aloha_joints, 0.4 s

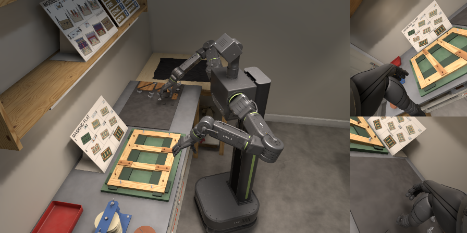R joints 68 111 -96 127 53 -32 43, 347 -452 110, 0 0 -100, 99 -10 0, 48, tips 13 9 105, 20 69 106, 5 70 106, -8 34 55, -18 32 50. L joints 136 92 -120 129 85 -69 23, 421 331 284, 0 0 -100, -96 26 0, 81, tips 13 10 103, 18 -89 104, 3 -90 105, -11 -90 102, -24 -88 86. Torso joints 779. Base. Camera 677 1287 1243, -18 -78 -60, -97 24 -3
[2.368, 1.612, -2.087, 2.243, 1.477, -1.211, 0.408, 1.00, 0.013, 0.010, 0.103, 0.018, -0.089, 0.104, 0.003, -0.090, 0.105, -0.011, -0.090, 0.102, -0.024, -0.088, 0.086, 1.181, 1.939, -1.669, 2.218, 0.917, -0.563, 0.751, 0.59, 0.013, 0.009, 0.105, 0.020, 0.069, 0.106, 0.005, 0.070, 0.106, -0.008, 0.034, 0.055, -0.018, 0.032, 0.050, 0.779, 0.000, 0.000, 0.000]

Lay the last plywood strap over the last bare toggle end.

[2.369, 1.611, -2.086, 2.243, 1.477, -1.212, 0.408, 1.00, 0.013, 0.010, 0.103, 0.018, -0.089, 0.104, 0.003, -0.090, 0.105, -0.011, -0.090, 0.102, -0.024, -0.088, 0.086, 1.163, 2.152, -1.757, 2.108, 1.004, -0.425, 0.714, 0.59, 0.013, 0.009, 0.105, 0.020, 0.069, 0.106, 0.005, 0.069, 0.106, -0.009, 0.034, 0.055, -0.018, 0.032, 0.050, 0.779, 0.000, 0.000, 0.000]
